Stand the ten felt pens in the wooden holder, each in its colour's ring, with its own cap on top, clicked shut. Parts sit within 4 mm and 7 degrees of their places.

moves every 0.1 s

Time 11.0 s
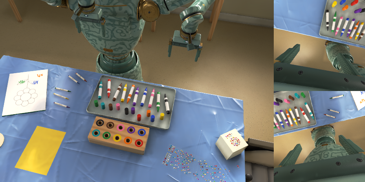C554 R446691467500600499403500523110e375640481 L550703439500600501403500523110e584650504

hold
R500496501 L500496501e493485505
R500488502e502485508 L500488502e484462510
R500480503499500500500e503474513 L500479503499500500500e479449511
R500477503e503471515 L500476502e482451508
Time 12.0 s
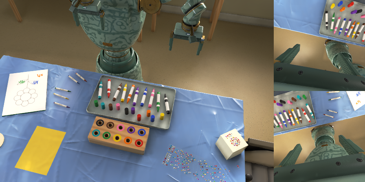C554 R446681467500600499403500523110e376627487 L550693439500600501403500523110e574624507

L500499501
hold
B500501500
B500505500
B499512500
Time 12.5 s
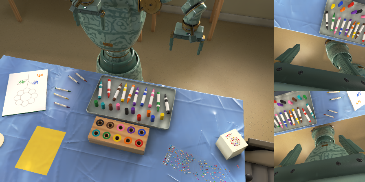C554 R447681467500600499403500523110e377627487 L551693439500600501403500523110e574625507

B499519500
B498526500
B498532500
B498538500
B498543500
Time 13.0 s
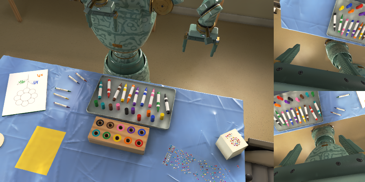C554 R463681464500600499403500523110e391627485 L567693436500600501403500523110e589625504

B497547501
B496550501
B496553500
B497554500
L500500500 B497554500
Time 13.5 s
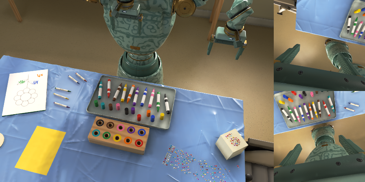C554 R490681460500600499403500522110e417627480 L594693432500600501403500523110e615625500

B497554501
B497553500
B497550500
B497547500
B497542501
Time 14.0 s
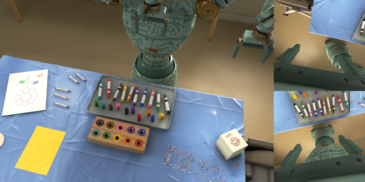C554 R516681455500600499403500522110e444627476 L620693428500600501403500523110e641625496

B498537500
B498532500
B499526500
B499519500
B499511500
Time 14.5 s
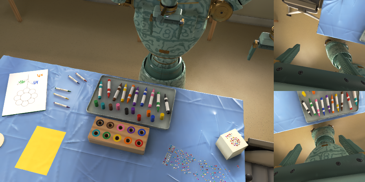C554 R530681453499600499403500522110e459627473 L634693425500600501403499523110e657625493

hold
hold
hold
hold
hold
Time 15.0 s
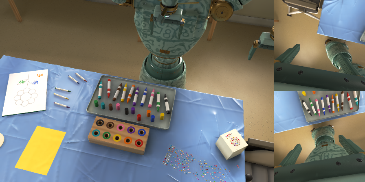C554 R530681453500600499403500522110e460627473 L634693425500600501403500523110e658625493

hold
hold
R492507499497499500460
R484515497494498501460
R474523494492497501460
R468527493492497501460
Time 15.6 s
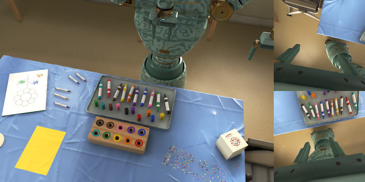C554 R524687451499600492402500520053e454630473 L634693425500600501403500523110e658625493

R465531493493497501474
R464532492493497501500
R464533492492497501500
R464533492492498501500e466532506
R464533493492498501500
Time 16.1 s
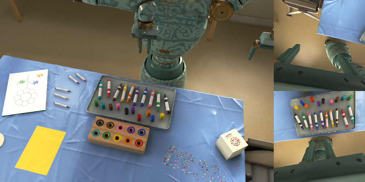C554 R505704447498598478401502515027e436644476 L634693425500600501403499523110e658625493

R464533492493497501500
R464532492493497501500
R464533493492497501500
R464533493492498501500
R464533492492498501500
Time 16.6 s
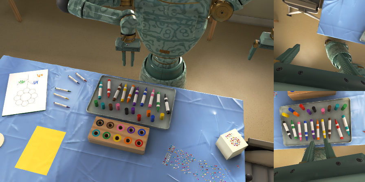C554 R486721443499594465400502510027e419663486 L634693425500600501403499523110e658625493

R464532492492497501500
R464533492492497501500
R464533492492497501500
R464533491492498501500
R464533491492498501500
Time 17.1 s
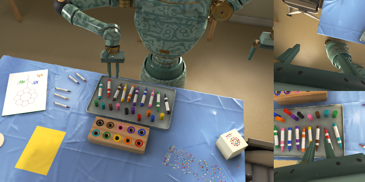C554 R468739438499588453400501504027e409680504 L634693425500600501403499523110e658625493

R465532492492497501500
R470529493492497501500
R475524494492497501500
R483517495492498500500
R489511497494499500500
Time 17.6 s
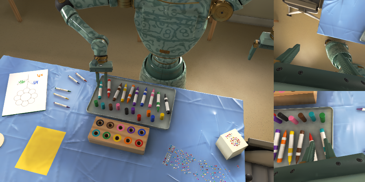C554 R453753435500581442400500499027e406686518 L634693425500600501403500523110e658625493

R495506499497499500500
hold
hold
R500499500
R500500500
R499507500499501501500
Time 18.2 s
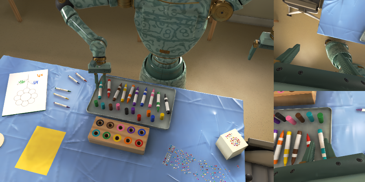C554 R452755435501580439400500499027e406687519 L634693425500600501403500523110e657625493

R499514499
R499516500
R499513500
R500507501
hold
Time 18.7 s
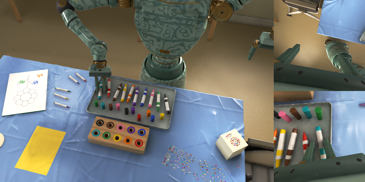C554 R451761434500579439400499499027e406689517 L634693425500600501403500523110e657625493

hold
R500499500500500500474
hold
hold
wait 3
R500498501500499501500
